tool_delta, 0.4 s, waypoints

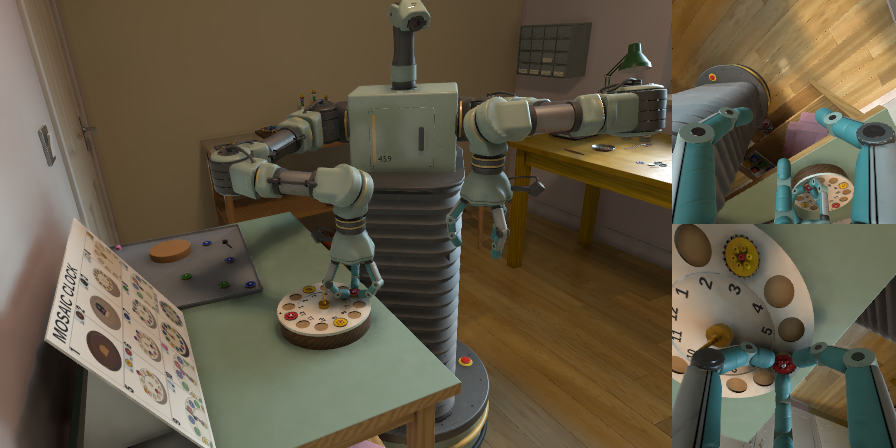R 6 527 863, 0 100 0, 91 0 41, 23, tips 0 -20 132, 17 9 132, -18 9 133. L 268 421 861, 0 100 0, 24 0 -97, 80, tips 0 48 147, 42 -24 147, -41 -24 146. Base. Camera 1368, -2 39 92, 100 6 0

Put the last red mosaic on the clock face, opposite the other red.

R500500503500500500504t500498500i502501501m498501500 L500500500500500500501t500500500i500500500m500501500 B500500500
